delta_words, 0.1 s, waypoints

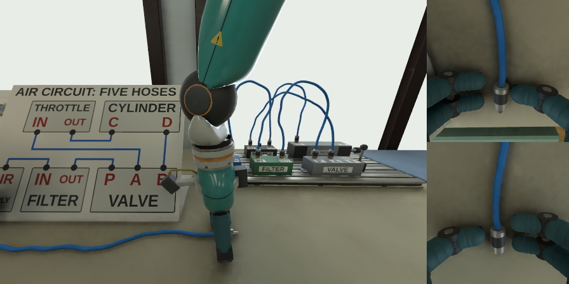R 16 233 198, 9 100 2, -5 -2 100, 23, tips 0 -21 129, 12 19 130, -12 20 130. L -447 233 174, -10 99 2, -10 1 -99, 23, tips 0 21 129, 12 -19 129, -12 -20 130. Base. Camera 233, 0 28 96, 100 0 0

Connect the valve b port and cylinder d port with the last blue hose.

R right 0 tipaway 0 close 8t500504500i500497501m500496500 L down 1 near 2 tipaway 0 close 8t500497501i500504502m500504500 B500500500
